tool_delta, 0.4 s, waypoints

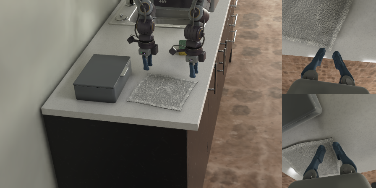R -31 979 1727, 0 100 0, 39 0 92, 20. L 155 979 1647, 0 100 0, 39 0 92, 20. Base. Camera 1032, -3 54 84, 100 6 0

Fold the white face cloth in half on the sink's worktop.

R495499536500500499500 L495500535501501499500 B500500500
